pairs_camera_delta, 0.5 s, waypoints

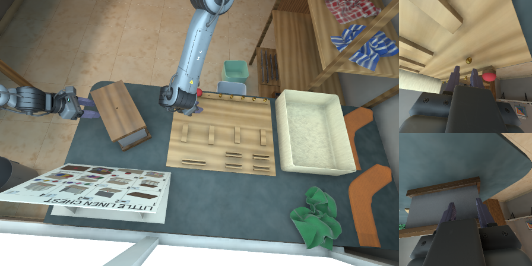R -427 -97 765, 47 3 88, -51 -81 29, 50. L -9 -116 842, 46 4 89, -50 -81 30, 28. Base. Camera 796, 7 -38 -92

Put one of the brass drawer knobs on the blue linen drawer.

R: position x=+1 y=+0 z=+0 | L: position x=+8 y=-5 z=+6 rotation rx=-16.3 ry=-26.8 rz=+9.6 | base forward=+0 left=+0 turn_left=+0.0
